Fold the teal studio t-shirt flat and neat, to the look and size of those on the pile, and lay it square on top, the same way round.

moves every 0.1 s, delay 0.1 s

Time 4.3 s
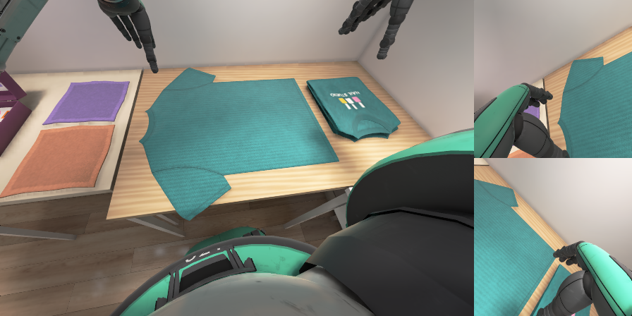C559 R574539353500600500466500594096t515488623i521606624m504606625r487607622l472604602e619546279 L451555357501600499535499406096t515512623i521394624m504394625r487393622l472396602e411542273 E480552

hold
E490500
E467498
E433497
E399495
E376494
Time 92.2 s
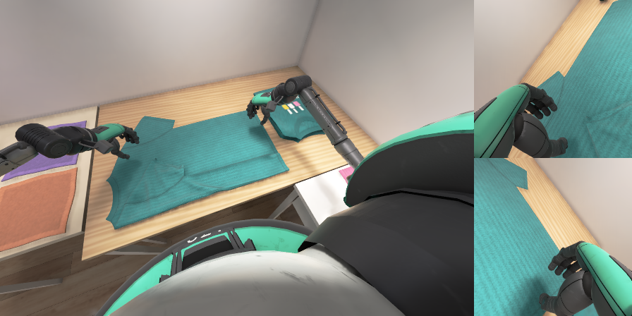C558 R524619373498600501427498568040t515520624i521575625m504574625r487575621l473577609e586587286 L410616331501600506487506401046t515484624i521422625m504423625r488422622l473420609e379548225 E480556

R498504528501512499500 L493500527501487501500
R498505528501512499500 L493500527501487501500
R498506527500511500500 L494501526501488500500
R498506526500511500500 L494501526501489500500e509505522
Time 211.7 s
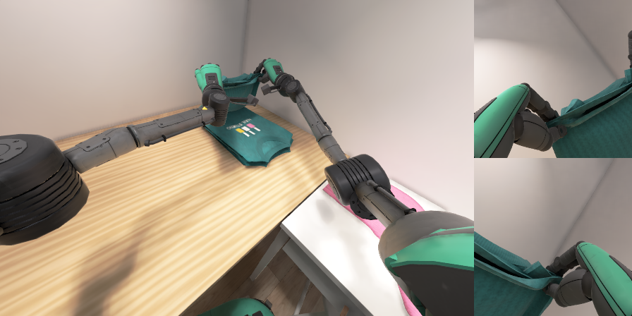C543 R527552433462554576479416549001t517538624i526553627m507554629r487547622l473549609e572565306 L484552397483554583517584449002t521467625i521448626m505452625r488453622l472451609e443541278 E480532

R508500492500498500500 L507499492
R507499492 L508499491500499500500
R508500491500498500500 L508499491
R508498491 L508499491500499500500
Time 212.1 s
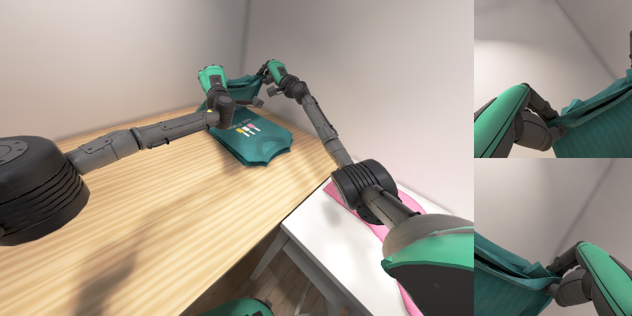C543 R530552430460554575477416549001t517538624i526553627m507554629r487547622l473549609e576567304 L487552394482554582518584449002t521467625i521448626m505452625r488453622l472451609e443542278 E480532

R508499491500498501500 L508500492500498500500
R508499492500498501500 L509499491
R508500492500498500500 L508499491
R508499492500498500500 L507499492501499500500
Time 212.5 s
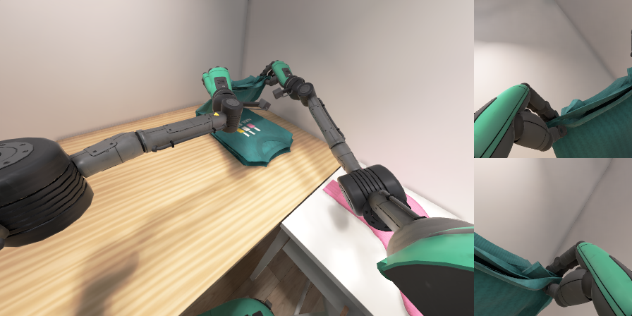C543 R534552427458553573477415548001t517538624i526553627m507554629r487547622l473549609e580568302 L491552390480554582519584449002t521467625i521448626m505452625r488453622l472451609e444542278 E480532

R507499492500498500500 L507500492e503498501
R507499492 L508500492500499501500
R507499493500499500500 L508499492500499501500
R507500493500498500500 L507499492500499500500
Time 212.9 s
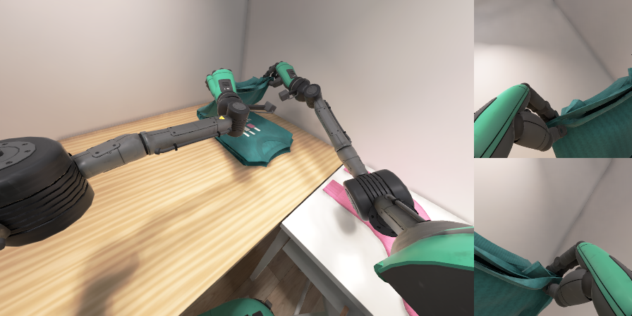C543 R536552424456553573476415547001t517538624i526553627m507554629r487547622l473549609e583570300 L494552387479553582519585450002t521467625i521448626m505452625r488453622l472451609e444542278 E480532

R506499494500498501500 L506499493500499500500
R505500494 L505500494500499500500
R505499495500499500500 L505500495500499500500
R504499495 L504499496
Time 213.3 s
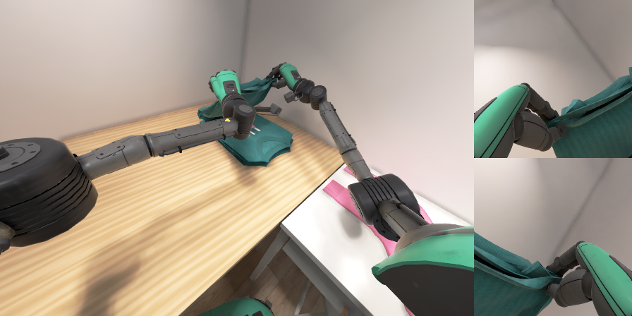C543 R539552421455553572475415547001t517538624i526553627m507554629r487547622l473549609e585571298 L496552385478553582520585451002t521467625i521448626m505452625r488453622l472451609e446542278 E480532

R503499497500499500500 L503499497
R501499499
hold
hold
